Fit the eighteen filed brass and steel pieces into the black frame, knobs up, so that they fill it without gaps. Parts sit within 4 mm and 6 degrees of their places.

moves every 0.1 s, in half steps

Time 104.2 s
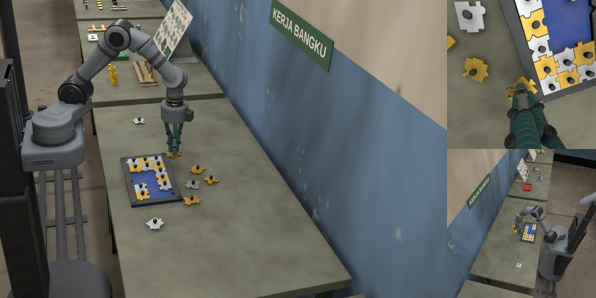C531 R469751658500600500423501437012e421643663

R460498384501534502500
R458500383501534502500
R458500385498532501500
R464502398498528501500
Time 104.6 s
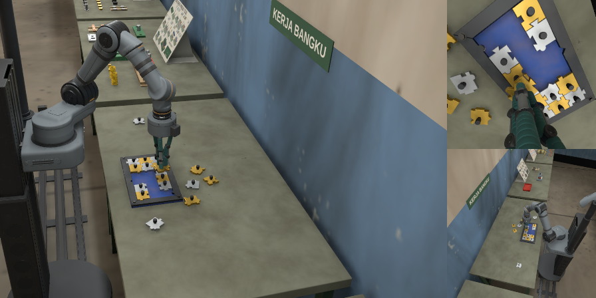C531 R462751635500600501410501456012e418640650

R469504415498522501500
R479510442499514502500
R488514466499508502500
R496510485
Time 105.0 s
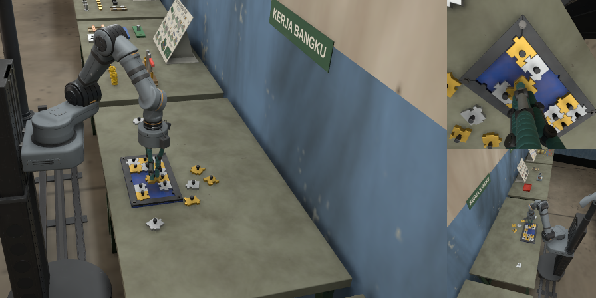C531 R456753619500600501405500470012e419641642

hold
hold
hold
hold
hold
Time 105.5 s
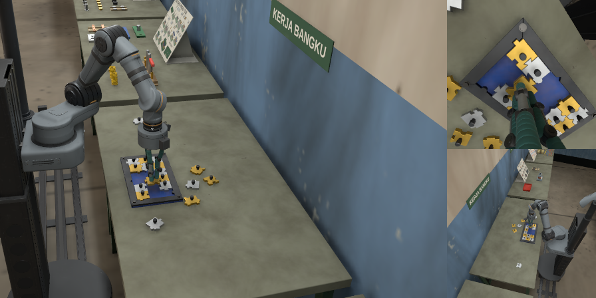C531 R456754618500600500405500470012e419641642

R500512500
R500524500e507516494
R501526502
R500520500
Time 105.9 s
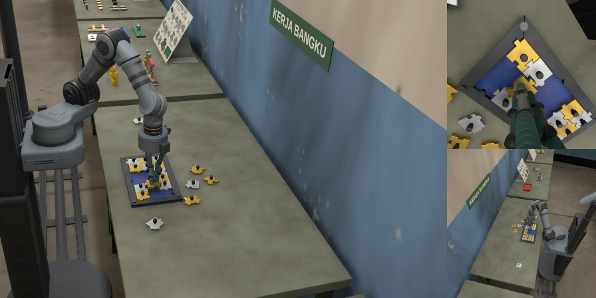C531 R456758618499600501405500470012e420643641

R500518500499500498500
R500516500
R500510500
hold
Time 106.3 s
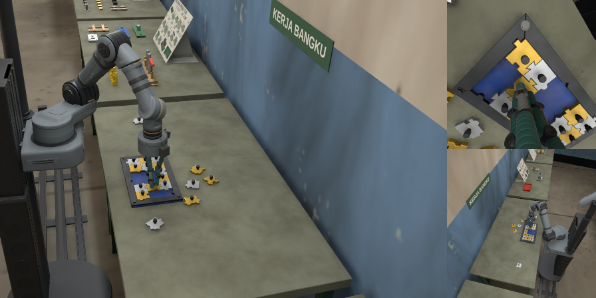C531 R456761618500600500405500470012e421645640

hold
R500502500500500500517
hold
hold
